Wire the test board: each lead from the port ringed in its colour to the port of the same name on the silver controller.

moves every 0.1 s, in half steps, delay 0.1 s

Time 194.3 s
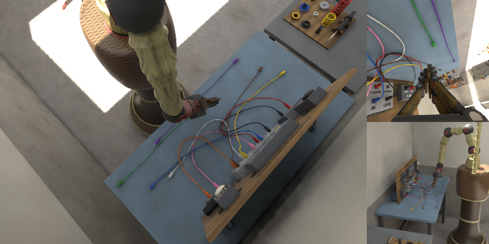C574 R528730336563569535474476594000e471580336

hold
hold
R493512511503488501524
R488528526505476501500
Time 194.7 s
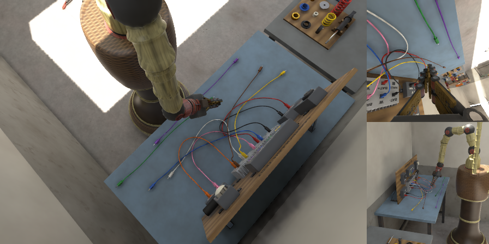C574 R529730336564569535475476594000e472581335

R486540534508468502500
R486542534507466503500
R486542534507466503500
R484540535507466503500
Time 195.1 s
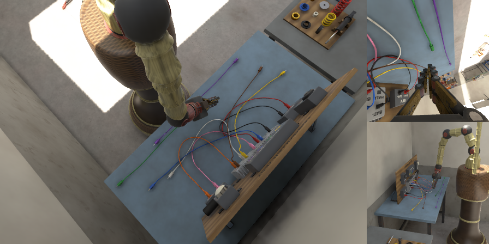C574 R526738342553568551455471585007e477591329

R484540535508468505500
R486536532506472506500
R493522519502482503500
R495506508
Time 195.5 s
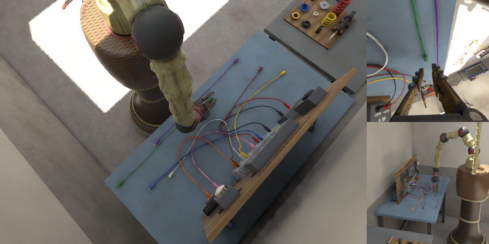C574 R524747348539566564440466572024e483599327

hold
hold
hold
hold
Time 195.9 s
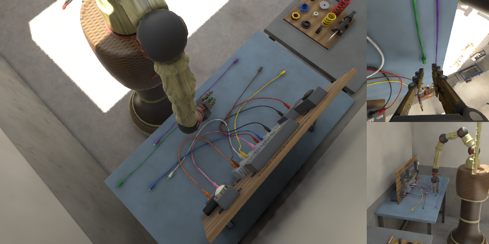C574 R523747349538567564439466571024e483599327

hold
R497496499
hold
hold
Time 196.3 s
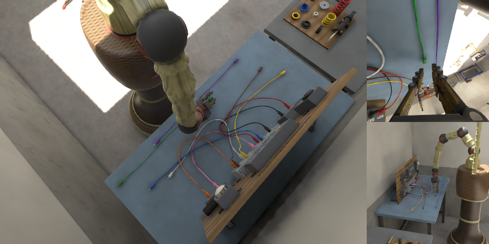C574 R524747348538567564439466572024e483599327

hold
R496512500
R496528500502500499500
R497534502
R499526498
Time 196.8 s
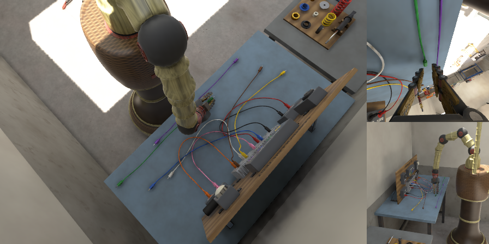C574 R523752348538566565439465571024e483604325

R498518501
R497512502498500501476
R497508502
R498506501
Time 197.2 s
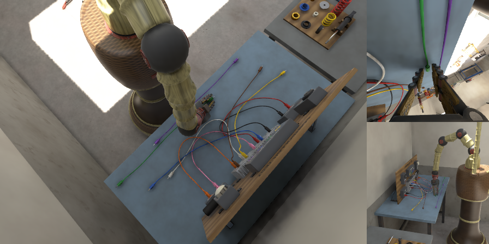C574 R523755348538566565439465571024e483607325

hold
R495504503
hold
R495502503500500500500
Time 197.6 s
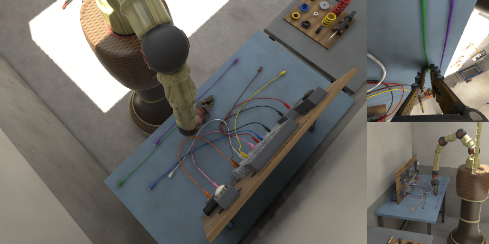C574 R524755348538566565439466571013e484607325

hold
hold
R491480501497504499500
R488456496497510499500
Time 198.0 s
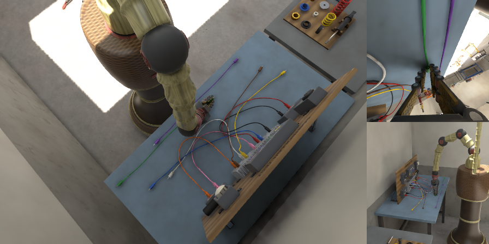C574 R523755348539566564440466572012e483606325

R488432488495522496500
R493426481495532496500e455432522
R502428473492536495500
R515434463492538495500
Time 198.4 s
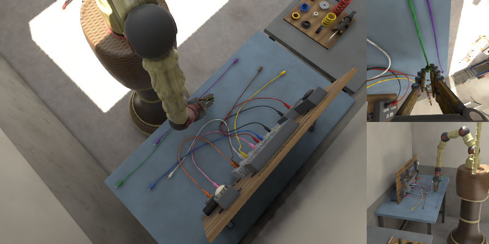C574 R522741344552568552454471584012e475592330

R525442457493538497500
R531448455493538497500
R533450454493538497500
R533452454491538496500
